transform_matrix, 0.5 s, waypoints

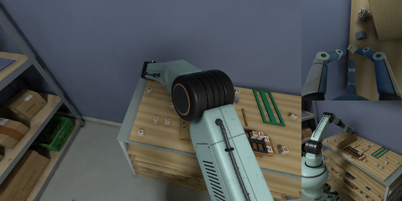R 675 206 927, 61 -47 -64, -50 40 -77, 31, tips 0 -23 147, 21 12 147, -21 12 147. Base. Camera 49 225 1489, 61 12 -78, 20 -98 0
matrix: -0.615 -0.500 0.610 0.675 -0.789 0.400 -0.467 0.206 -0.010 -0.768 -0.640 0.927; gripper: 0.031; thumb: 0.000 -0.023 0.147; index: 0.021 0.012 0.147; middle: -0.021 0.012 0.147
base: 0.000 0.000 0.000

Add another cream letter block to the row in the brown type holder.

matrix: -0.639 -0.492 0.591 0.698 -0.769 0.415 -0.486 0.193 -0.006 -0.765 -0.644 0.903; gripper: 0.034; thumb: 0.000 -0.025 0.147; index: 0.022 0.013 0.147
